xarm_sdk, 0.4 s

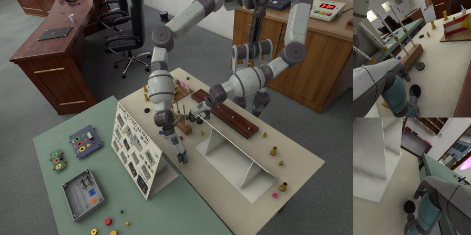R 660 -645 19, 0 0 -100, 97 26 0, 31, tips 24 23 135, 24 93 137, 8 54 93. L 417 -497 20, 0 0 -100, 1 100 0, 31, tips 23 -23 135, 24 -93 136, 8 -54 93. Base. Camera 1288 -596 1017, -68 -3 -73, 11 98 -14
right.set_servo_cartesian([660.1, -645.0, 19.2, -179.8, -0.1, 104.9])
right.set_gripper_position(219)
right.move_thumb(23.5, 22.9, 134.7)
right.move_index(24.1, 93.5, 136.5)
right.move_middle(8.5, 54.4, 93.0)
left.set_servo_cartesian([416.9, -497.1, 19.8, 179.8, -0.2, 179.6])
left.set_gripper_position(218)
left.move_thumb(23.4, -22.9, 134.9)
left.move_index(24.2, -93.3, 136.5)
left.move_middle(8.4, -54.3, 93.0)
base.move(0.0, 0.0, 0.0)

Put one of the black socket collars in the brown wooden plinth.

right.set_servo_cartesian([663.3, -640.8, -2.3, -179.9, 0.1, 104.8])
right.set_gripper_position(221)
right.move_thumb(23.5, 22.7, 134.7)
right.move_index(23.7, 93.7, 136.3)
right.move_middle(8.5, 54.5, 93.1)
left.set_servo_cartesian([414.1, -496.0, -1.8, 179.8, -0.1, 179.6])
left.set_gripper_position(220)
left.move_thumb(23.4, -22.4, 134.4)
left.move_index(23.7, -93.5, 136.1)
left.move_middle(8.5, -54.2, 93.1)
base.move(0.0, -0.2, 0.0)
